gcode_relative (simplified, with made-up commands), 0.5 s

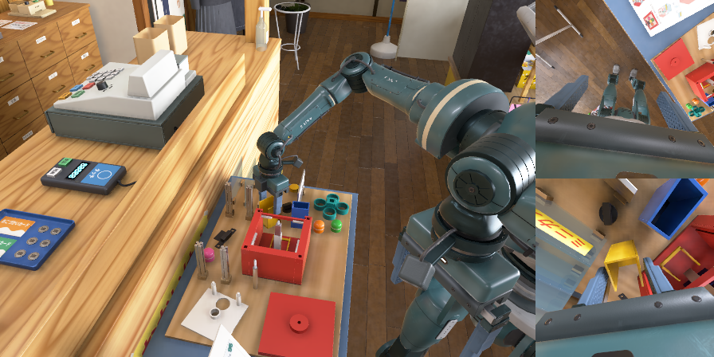R 320 -545 79, 0 0 -100, -21 98 0, 58. L 406 94 448, 0 0 -100, 0 -100 0, 110. Base. Camera 717 275 876, -34 -72 -61, -91 42 1

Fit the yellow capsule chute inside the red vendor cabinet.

T1 G91 G1 X-0.2 Y-0.1 Z-1.1 A0.0 B0.0 C0.0 S33.5
